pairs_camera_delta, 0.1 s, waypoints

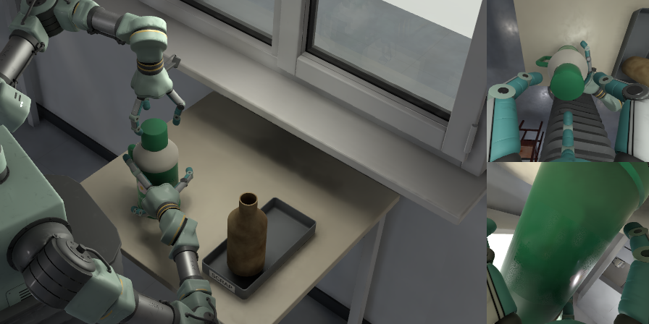R -243 43 1990, -40 -50 77, -92 25 -31, 142, tips 0 -105 129, 80 48 140, -81 48 139. L -213 -105 1860, -3 72 69, 99 9 -5, 89, tips 0 52 147, 45 -26 146, -46 -26 147. Base. Camera 1509, 3 -72 -69

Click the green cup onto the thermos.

R: position x=+0 y=-1 z=-1 rotation rx=+0.0 ry=-0.1 rz=-0.2 thumb thumb_x=+0 thumb_y=-1 thumb_z=+0 index index_x=+5 index_y=+2 index_z=-5 middle middle_x=-4 middle_y=+2 middle_z=-4 | L: position x=-28 y=-25 z=-40 rotation rx=-0.1 ry=-0.1 rz=+0.1 grip=+1 thumb thumb_x=+0 thumb_y=+0 thumb_z=+0 index index_x=+0 index_y=+0 index_z=+0 middle middle_x=+0 middle_y=+0 middle_z=+0 | base forward=+0 left=+0 turn_left=+0.0
